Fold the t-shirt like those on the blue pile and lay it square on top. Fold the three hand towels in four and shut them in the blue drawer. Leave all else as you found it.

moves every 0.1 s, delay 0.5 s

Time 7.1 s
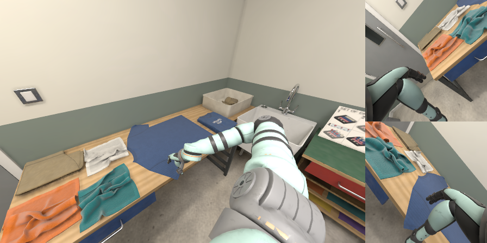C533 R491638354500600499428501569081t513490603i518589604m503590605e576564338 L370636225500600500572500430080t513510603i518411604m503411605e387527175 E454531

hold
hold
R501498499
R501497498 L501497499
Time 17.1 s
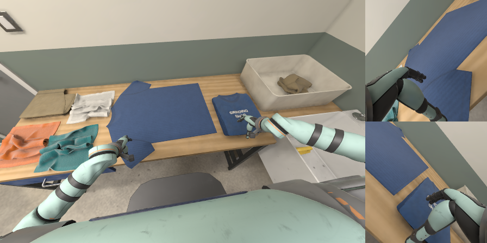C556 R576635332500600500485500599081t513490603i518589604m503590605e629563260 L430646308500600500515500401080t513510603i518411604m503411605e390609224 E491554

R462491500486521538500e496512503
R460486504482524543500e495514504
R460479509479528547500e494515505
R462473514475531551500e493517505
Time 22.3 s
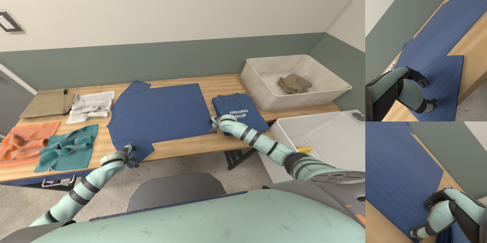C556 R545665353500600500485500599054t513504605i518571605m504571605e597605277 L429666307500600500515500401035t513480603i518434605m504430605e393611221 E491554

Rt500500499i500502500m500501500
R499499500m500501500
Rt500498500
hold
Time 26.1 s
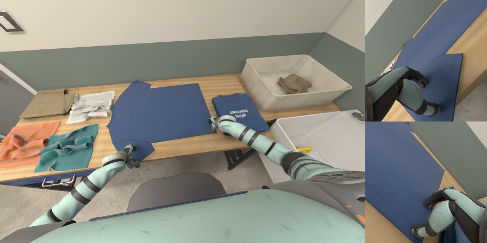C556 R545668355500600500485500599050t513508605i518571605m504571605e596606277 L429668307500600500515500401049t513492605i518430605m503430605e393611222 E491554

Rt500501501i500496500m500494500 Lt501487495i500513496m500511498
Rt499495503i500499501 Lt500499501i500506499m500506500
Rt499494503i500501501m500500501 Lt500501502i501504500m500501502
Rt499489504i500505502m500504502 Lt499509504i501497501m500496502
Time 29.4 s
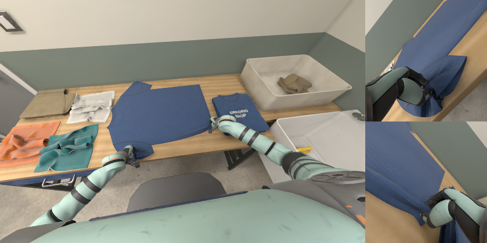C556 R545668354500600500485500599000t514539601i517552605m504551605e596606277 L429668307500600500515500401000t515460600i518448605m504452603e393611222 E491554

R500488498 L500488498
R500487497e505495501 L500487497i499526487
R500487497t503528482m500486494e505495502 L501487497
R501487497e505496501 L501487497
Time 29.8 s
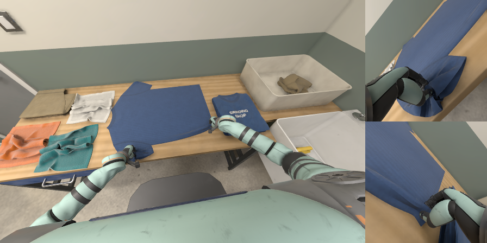C556 R545668354500600500485500599000t515539601i517552605m505551605e596606277 L429668307500600500515500401000t515460600i517448605m505452603e393611222 E491554

R501487497e504497500 L500487497t503474483m499510495
R500488498i498474487m499486493e503497500 L500488498
R500492498e502498501
L500497499m501509496
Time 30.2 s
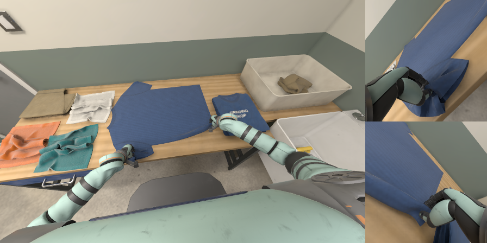C556 R545663354500600500485500599000t515539601i518552605m505551605e598604277 L429663306500600500515500401000t515460600i518448605m505452603e392610221 E491554

Lt503474482
Rt503529481 Li498527487
Lt503473482
hold
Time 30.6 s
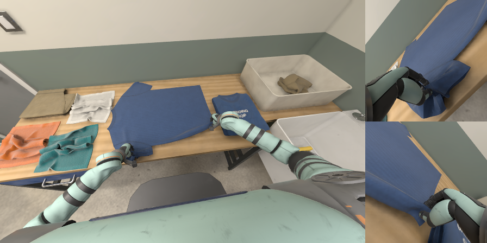C556 R545658353500600500485500599000t515539601i518552605m505551605e600603277 L430659306500600500515500401000t515459601i518448605m502454603e391609221 E491554

Li498527486m501509496
hold
Lt504472481i498528486 B498500500
Lm502509495 B489500500
B475500500
B461500500
B451500500
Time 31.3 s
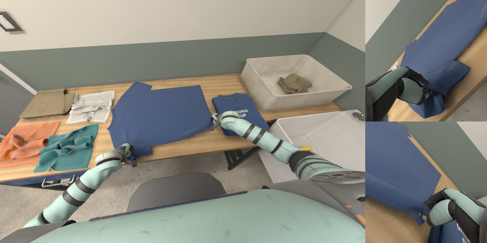C556 R545658353500600500485500599000t515539602i519552605m505551605e600602277 L429658306500600500515500401000t515459601i518448606m503455603e391609220 E491554

B445500500
B445500500
B451500500
R499501505 B460500500
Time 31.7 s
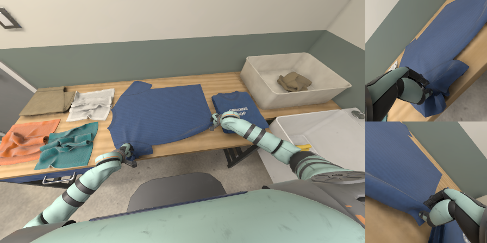C557 R545659350500600499485501599000t515539602i519552605m505551605e601602275 L430659303500600499515499401000t515459601i519448606m504455604e392609218 E491554

B473500500
B488500500
hold
hold
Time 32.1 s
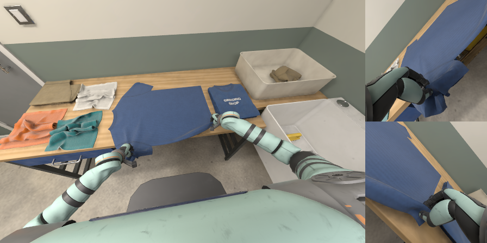C556 R545657353500600500485500599000t515539602i519552605m505551605e600603282 L429658306500600500515500401000t516460601i519448606m505455604e391609225 E491554

hold
hold
hold
hold
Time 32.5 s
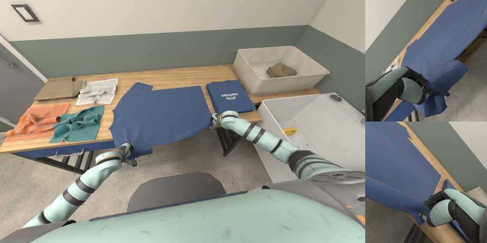C556 R544658354500600500485500599000t515539602i519552605m505551605e600603280 L429658307500600500515500401000t516460601i519448606m505455604e391609223 E491554

hold
hold
hold
hold
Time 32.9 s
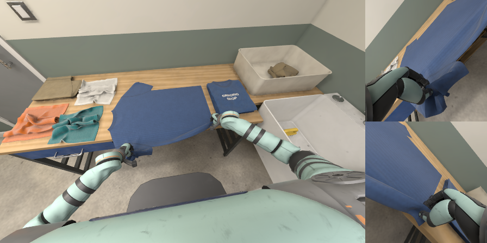C556 R545658352500600500485500599000t515539602i519552605m505551605e600602277 L430658305500600500515500401000t516460601i519448606m505455604e391609220 E491554

hold
hold
hold
hold
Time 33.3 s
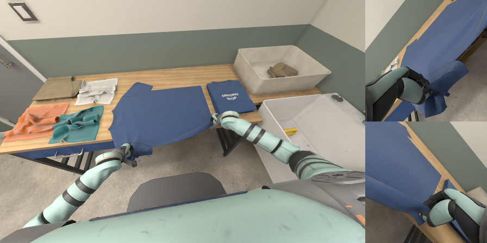C556 R545658353500600500485500599000t515539602i519552605m505551605e600602277 L429658306500600500515500401000t516460601i519448606m505455604e391609221 E491554

hold
hold
hold
hold
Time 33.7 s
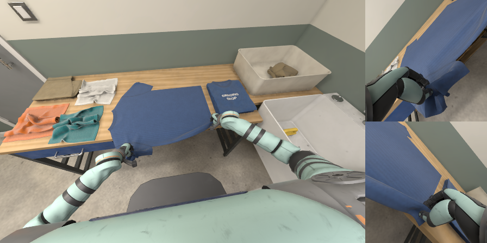C556 R545658353500600500485500599000t515539602i519552605m505551605e600602277 L429658306500600500515500401000t516460601i519448606m505455604e391609221 E491554

hold
R500497500 L500494502
R500496502499500500500 L499488505499500500500
R499495504 L498483509
R499494505499500500500 L497479513499500500500
R499493506499500500500 L497477515498500500500
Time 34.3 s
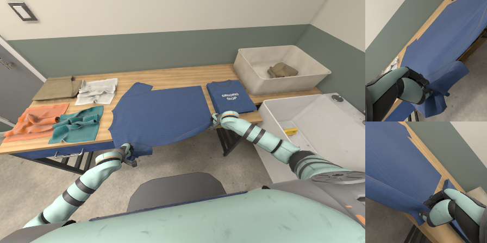C556 R545658353500600500485500599000t515539602i519552605m505551605e600602277 L429658306500600500515500401000t516460601i519448606m505455604e391609221 E491554

R499493506498500499500 L498477516
R499494506 L497477518499500499500
R499494506499500500500 L496479519498500499500
R499494507498500500500 L496481520
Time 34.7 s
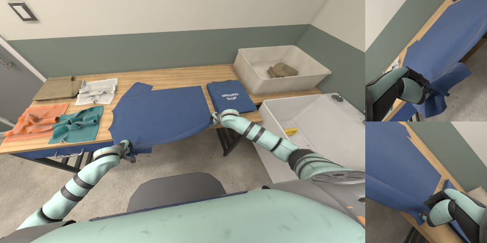C556 R544657354500600499485501599000t515539602i519552605m505551605e600602279 L429653309500600499515499401000t516460601i519448606m505455604e391609223 E491554

R499495507 L497482522499500500500
R499496507499500500500 L496485524499500500500
R499497507499501500500 L496488525498500500500
R498497507498501500500 L496490526
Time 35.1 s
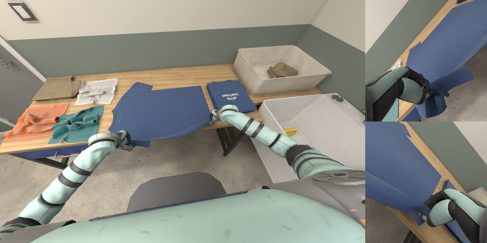C556 R544655357501600496485504599000t515539602i519552605m505551605e599601282 L427643317501600496515496401000t516460601i519448606m505455604e390608232 E491554

R498497507 L495492526499500500500
R498498507499500499500 L495494525499500500500
R499498506499500499500 L497496523499500500500
R499498505499500500500 L497497518
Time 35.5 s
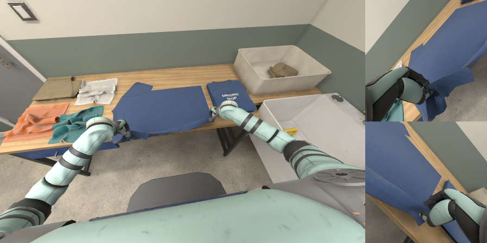C556 R543653361501600494485506599000t515538602i519552605m505551605e597600285 L426637327501600494514493401000t516460601i519448606m505455604e390607243 E491554

R500499503 L498497513500500500500
R500498501 L499498506
L500498501
hold
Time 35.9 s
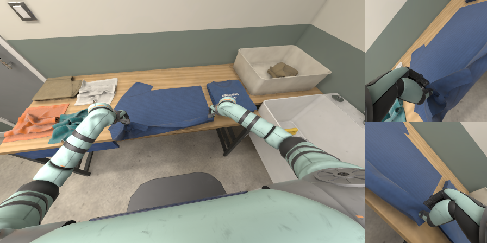C556 R543653364501600491486509599000t515538602i519552605m505551605e595599288 L424634339501600491514491401000t516460601i519448606m505455604e392604254 E491554

hold
hold
hold
R500499498 L500499498
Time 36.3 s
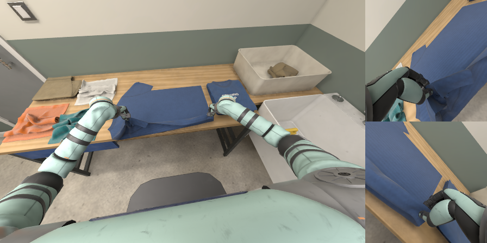C556 R542653365501600490486510598000t515538602i519552605m505551605e593599290 L423634344501600490514490402000t516460601i519448606m505455604e393602259 E491554

R500498496 L500499496 B502500500
R501498495m499486493 L500498494 B505500500
R501499494 L501498493 B507500500
R501500492 L501499493 B508500500
R502499490 L501500491 B509500500
R502498488t503529481i497474487 L502499487 B511500500
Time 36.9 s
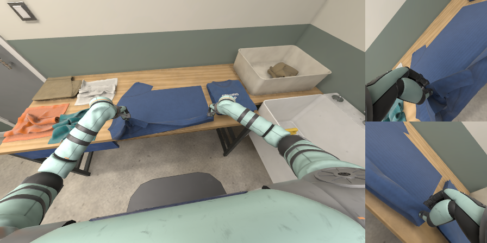C556 R542653365501600490486510598000t515538602i519552605m505551605e594599290 L423634344501600490514490402000t516460601i519448606m505455604e393602259 E491554

R502498486 L502498486 B512500500
R502499485 L502498486 B513500500
R502499485t503529480i497473486m502491495 L502499485 B515500500
R502499484 L502499484 B516500500
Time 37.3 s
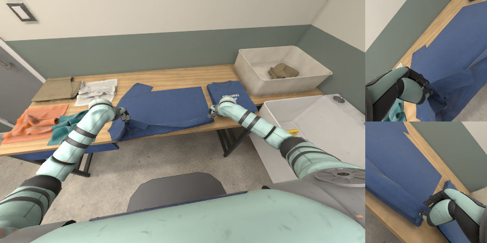C556 R543653362501600490486510599000t516539602i519551605m503546603e595599288 L423634341501600490514490402000t516460601i519448606m505455604e393603257 E491554

R502499484 L502499484 B515500500
R502498484 L503499483 B515500500
R503498483m499490495 L503498483 B516500500
R503499483 L502498483 B516500500
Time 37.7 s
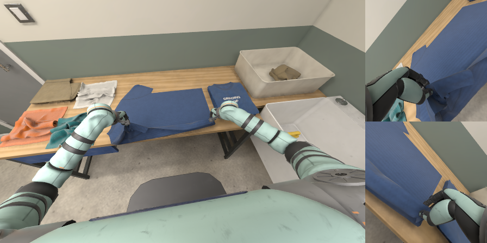C556 R544653356501600491486509599000t516539602i519552605m503545603e598600284 L424634335501600491514491401000t516460601i519448606m505455604e391604253 E491554

R502499484499500500500 L502499485 B515500500
R502499486 L502499486e496499491 B514500500
R502498487t503530480 L502499486e496498492 B513500500
R502498487 L502499486 B512500500
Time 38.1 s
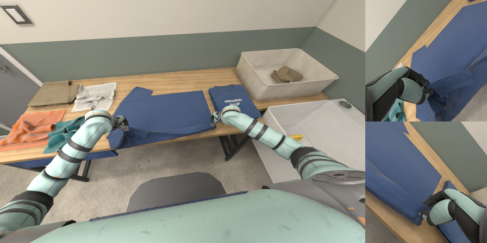C556 R545653349501600491486509599000t516539602i519552605m505546604e601600279 L426634328501600491514491402000t516460601i519448606m505455604e390605247 E491554

R501499488 L502498488 B511500500
R501499490i497472486 L501498490 B509500500
R501498491 L501498492 B507500500
R501498493 L501499494 B505500500
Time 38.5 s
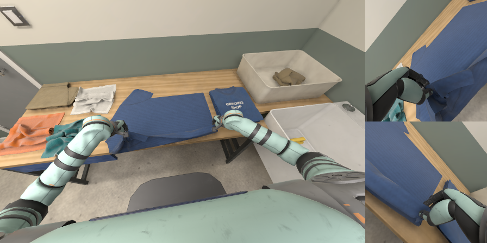C556 R546653343501599490486510598000t516539602i519551605m503545603e604600274 L426634321501600491514490402000t516460601i519448606m505455604e389605242 E491554

R501499495 L501499495 B504500500
hold
hold
R500498499
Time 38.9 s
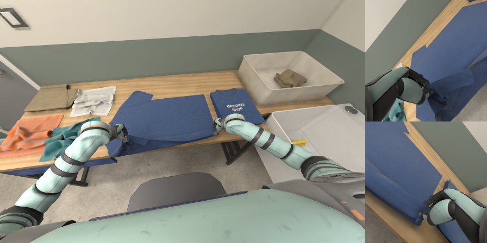C556 R547653338501599490486510598000t516540602i519552606m503545604e606600271 L427634317501600491514490402000t516460601i519448606m505455604e388605239 E491554

hold
hold
hold
L500499500
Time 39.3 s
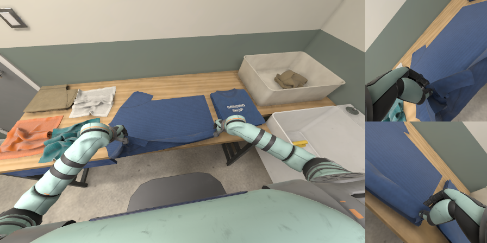C556 R547653337501599490486510598000t516540602i519552606m503545604e607600270 L427634316501600490514490402000t516460601i519448606m505455604e388606238 E491554

R500499501499500500500 L499500504499500500500
R500500502 L498501510
R499501504498500500500 L497502516498500500500
R499501506497500500500 L497504520497500499500
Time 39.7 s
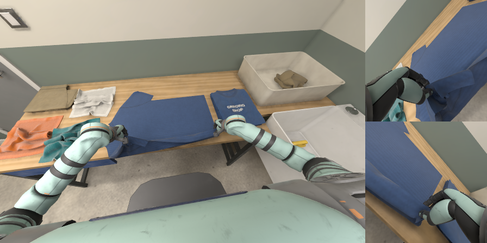C556 R547653337501599490486510598000t516540602i519552606m503545604e607600271 L427634316501600490514490402000t516460601i519448606m505455604e388606238 E491554

R499501507497500499500 L497506522497500499500
R499502506497500499500 L496507523497500500500
R499502506497500500500 L496509522497500500500
R499503506497500500500 L496510521498500500500
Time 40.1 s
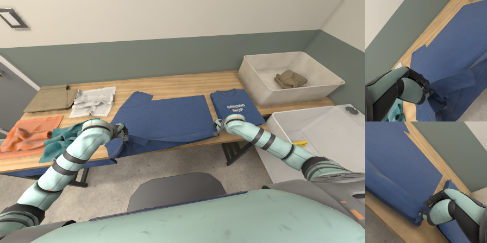C556 R547654338501599488486512598000t516540602i519552606m503545604e606600272 L427635320501599489514489402000t516460601i519448606m505455604e388605241 E491554

R499503506497500499500 L497512520498500500500
R499504506497500499500 L497515519497500499500
R499504505497500500500 L496516518497500499500
R499504505497500500500m501490495 L497517517498500500500
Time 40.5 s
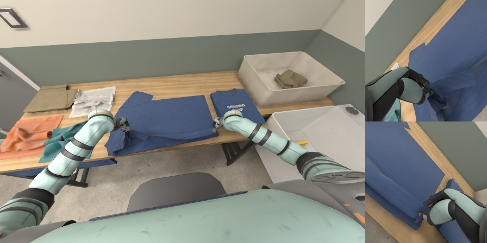C556 R546655341502599483486517598000t516539602i519551606m503545604e604600275 L425639329502599483514483403000t516460601i519448606m505455604e390605249 E491554

R499505505497500499500 L497519515498500500500
R499505504497500499500 L498519514497500500500
R499505504497500500500 L497519513497500500500
R500504504498500500500t503531479 L498518511498500499500
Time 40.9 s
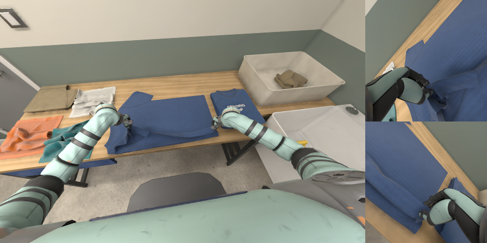C556 R546657344503598478486522597000t516539602i519551606m503545604e601600279 L424646339503598478514478403000t516460601i519448606m505455604e394604257 E491554

R500503502498500499500 L499514508499500500500
R499502501 L499509505499500500500
Ri497472485 L499504502
R500499499
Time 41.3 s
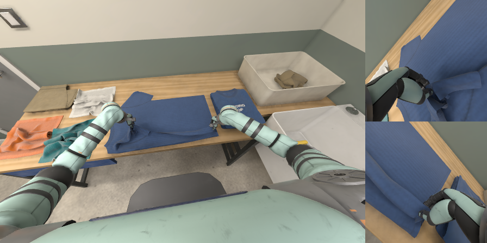C556 R545660346504596474486527595000t516539602i519551606m505545604e599601282 L422655346504596473514473405000t516460601i519448606m505455604e398604264 E491554

hold
hold
hold
L500499500
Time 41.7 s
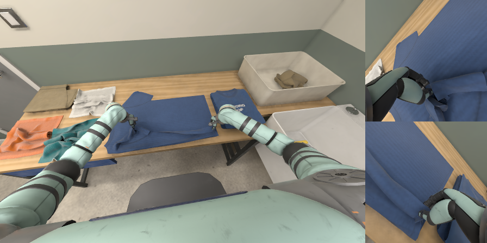C556 R545662347505596471487529595000t516539602i519551606m505545604e597601284 L422661349504595471514470406000t516460601i519448606m505455604e402603268 E491554

R500499500t501522487i497477490m499493496 L500500500t501480488i498522490m499506496
R500500500t498504497i498489496m499500499 L500500500501500500500t498497499i498511497m499500500
R499500499501499501500t497491502i498497499m499504501 L499500500t497510503i499503499m499495501
R499500499t496485502i498502499m500509501 L499501500501500500500t498516503i501499499m500491501
R500500499501500500500t496488503i499500500m500507502 L500501500502500501500t497514503i501501499m500494501
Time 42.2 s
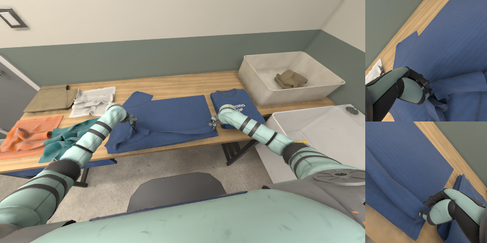C556 R545662347504596471487529595000t516539602i519551606m505545604e597601284 L422661349504596471514471405000t516460601i519448606m505455604e402603269 E491554

R500500499502500500500t498486501i500507500m500511501 L500501500t498514501i501494500m500492501
R500500499t500496500i500503500m500504501 L499501500501500500500t500505500i500497500m500498500
R500500499501500500500t501494500i500508500m500506500 L499500501502500500500t500506500i500492500m500493500
R500500499501500500500t501500500i500502500m500500499 L500500501t501501500i500497500m500498500
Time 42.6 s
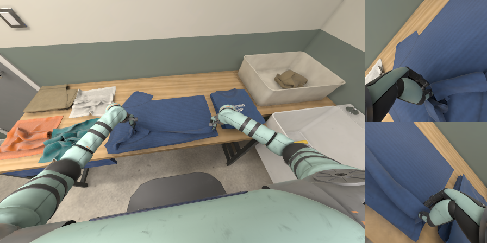C556 R545663348504596472485528595001t515535603i518550606m503547604e597601283 L422662350504596472514472405000t514464603i517450606m503453604e403603269 E491554

R500500499t500495500i500506500m500505500 L500501500501500500500t500505500i500494500m500494500
R500500499501500500500
Ri500503500
hold
